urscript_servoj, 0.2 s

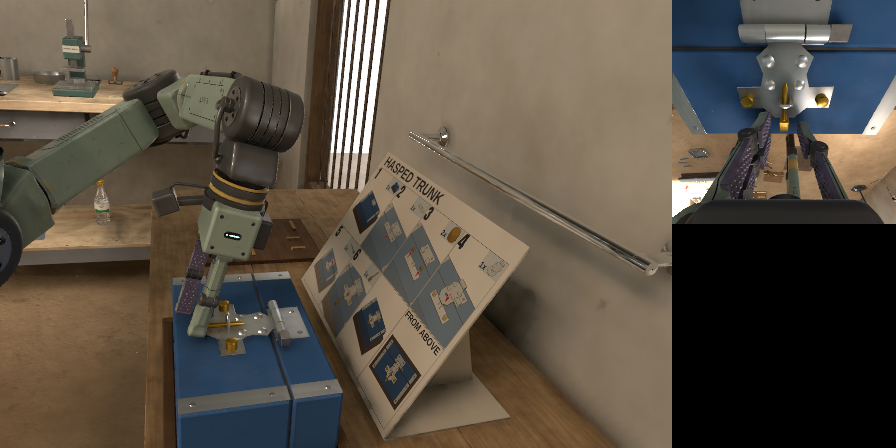R joints -51 108 68 125 -133 -100 -81, 498 -99 952, -27 0 -96, 0 -100 0, 34. Torso joints 591. Base. Camera 463 -650 1298, 31 87 -38, 95 -30 10
servoj([-0.8938, 1.8774, 1.1897, 2.1778, -2.3152, -1.7381, -1.4080])
rq_move(183)
set_torso([0.591])
set_base([0.000, 0.000, 0.0000])

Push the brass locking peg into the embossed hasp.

servoj([-0.8927, 1.8919, 1.1612, 2.1636, -2.3430, -1.7554, -1.4138])
